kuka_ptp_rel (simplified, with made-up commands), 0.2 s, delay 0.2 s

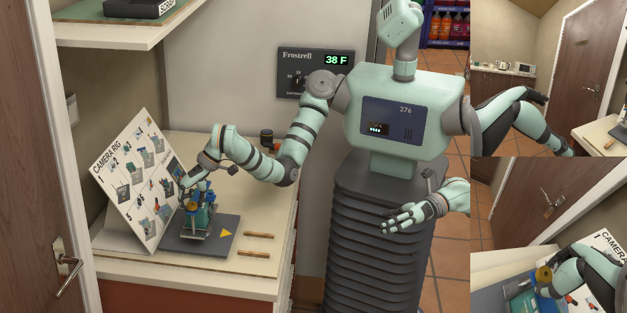R joints 52 9 30 91 17 -123 56, 579 -393 162, 0 0 -100, 75 -66 0, 19, tips 12 18 105, 13 61 105, 5 38 59. L joints 12 31 -16 135 45 -56 85, 434 88 183, 26 -86 -45, -95 -16 -25, 81, tips 13 10 103, 18 -89 104, 3 -89 105. Torso joints 280. Base. Camera 1554 294 952, -76 -43 -48, -49 87 -1

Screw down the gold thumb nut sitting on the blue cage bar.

R: GRIP(7.4)
R: SET_thumb({thumb_x -1.8, thumb_y 5.0, thumb_z -0.8})
R: SET_index({index_x 2.4, index_y -4.8, index_z -0.8})
